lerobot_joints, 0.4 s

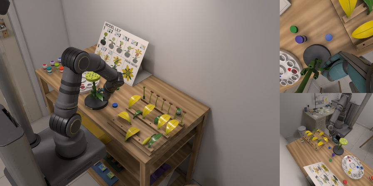R joints -17 19 -7 123 48 54 56, 365 206 106, -20 93 -31, -1 -31 -95, 0, tips 13 35 102, 18 47 104, 4 45 101. Torso joints 591. Base. Camera -240 -737 1022, 54 55 -64, 71 -70 0
{"j1.pos": -17.1, "j2.pos": 19.3, "j3.pos": -7.0, "j4.pos": 122.6, "j5.pos": 48.5, "j6.pos": 54.3, "j7.pos": 56.0, "grip.pos": 0, "thumb_x.pos": 13.4, "thumb_y.pos": 35.0, "thumb_z.pos": 102.2, "index_x.pos": 17.7, "index_y.pos": 46.9, "index_z.pos": 103.7, "middle_x.pos": 3.9, "middle_y.pos": 45.3, "middle_z.pos": 100.7, "t1.pos": 590.9, "forward.pos": 0.0, "left.pos": 0.0, "turn_left.pos": 0.0}

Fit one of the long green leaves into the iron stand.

{"j1.pos": -16.9, "j2.pos": 20.0, "j3.pos": -6.9, "j4.pos": 122.7, "j5.pos": 49.1, "j6.pos": 53.7, "j7.pos": 55.2, "grip.pos": 0, "thumb_x.pos": 13.9, "thumb_y.pos": 46.8, "thumb_z.pos": 97.2, "index_x.pos": 17.2, "index_y.pos": 40.4, "index_z.pos": 101.1, "middle_x.pos": 4.1, "middle_y.pos": 40.0, "middle_z.pos": 97.5, "t1.pos": 591.0, "forward.pos": 0.0, "left.pos": -0.2, "turn_left.pos": 0.0}
